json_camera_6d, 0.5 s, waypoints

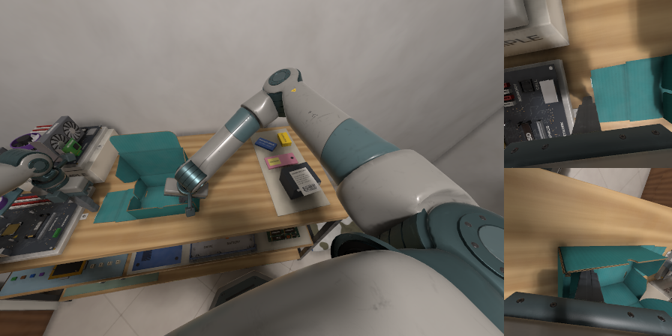R -275 123 665, -44 39 81, -90 -16 -41, 0. L -608 153 647, -3 64 76, 99 -9 11, 0. Base. Head -24 50. Camera 608, 0 -64 -77
{"right": {"position": [-0.275, 0.123, 0.665], "rotation": [0.033, 0.906, -0.421, -0.897, -0.159, -0.412], "gripper": 0.000}, "left": {"position": [-0.608, 0.153, 0.647], "rotation": [-0.138, -0.761, 0.635, 0.990, -0.086, 0.112], "gripper": 0.000}, "base": [0.000, 0.000, 0.000], "head": [-0.415, 0.877]}

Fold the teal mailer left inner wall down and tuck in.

{"right": {"position": [-0.275, 0.134, 0.676], "rotation": [0.036, 0.903, -0.428, -0.903, -0.154, -0.400], "gripper": 0.000}, "left": {"position": [-0.595, 0.153, 0.652], "rotation": [-0.139, -0.761, 0.633, 0.990, -0.087, 0.114], "gripper": 0.000}, "base": [0.000, 0.000, 0.000], "head": [-0.415, 0.877]}
